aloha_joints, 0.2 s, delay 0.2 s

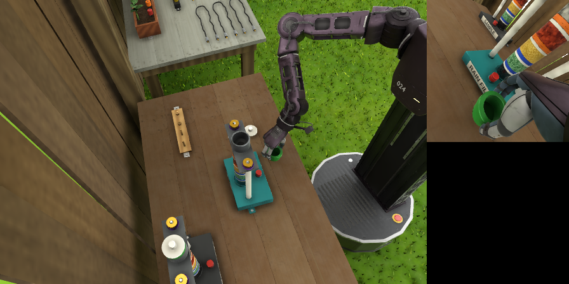R joints 82 46 -123 112 21 -47 90, 474 -139 86, 0 0 -100, 98 22 0, 52, tips 13 6 105, 21 70 105, 5 70 105, -8 34 51, -18 33 46. Torso joints 693. Base. Camera 826 369 1099, -13 -54 -83, -91 39 -10
[1.429, 0.806, -2.147, 1.948, 0.375, -0.824, 1.579, 0.64, 0.013, 0.006, 0.105, 0.021, 0.070, 0.105, 0.005, 0.070, 0.105, -0.008, 0.034, 0.051, -0.018, 0.033, 0.046, 0.693, 0.000, 0.000, 0.000]

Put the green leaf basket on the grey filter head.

[1.701, 0.832, -2.142, 2.060, 0.683, -0.891, 1.450, 0.46, 0.013, 0.018, 0.104, 0.020, 0.063, 0.105, 0.005, 0.065, 0.104, -0.008, 0.034, 0.049, -0.017, 0.034, 0.044, 0.693, 0.000, 0.000, 0.000]
